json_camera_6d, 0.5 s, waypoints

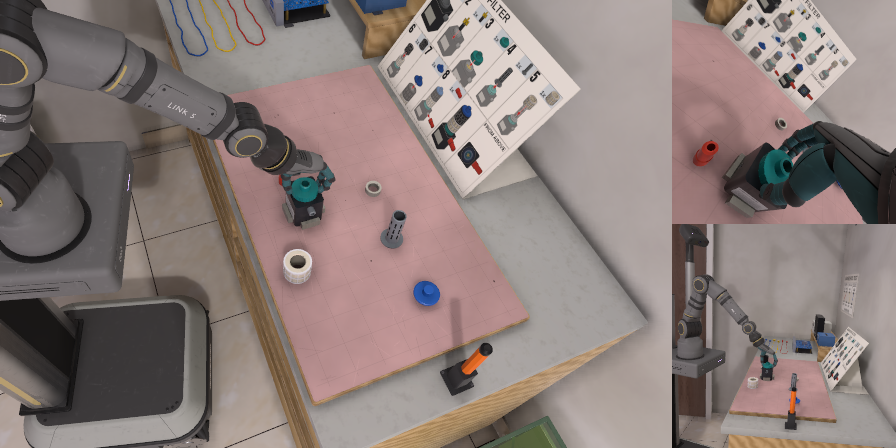R -57 -68 952, -9 53 84, 96 -19 23, 42, tips 13 11 104, 18 65 105, 3 66 105. Camera 856, 9 -54 -84
{"arm": {"position": [-0.057, -0.068, 0.952], "rotation": [-0.277, -0.825, 0.492, 0.956, -0.187, 0.225], "gripper": 0.042, "thumb": [0.013, 0.011, 0.104], "index": [0.018, 0.065, 0.105], "middle": [0.003, 0.066, 0.105]}}

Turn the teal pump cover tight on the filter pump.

{"arm": {"position": [-0.056, -0.068, 0.951], "rotation": [0.243, -0.806, 0.540, 0.966, 0.253, -0.058], "gripper": 0.027, "thumb": [0.014, 0.025, 0.102], "index": [0.017, 0.057, 0.104], "middle": [0.003, 0.061, 0.105]}}
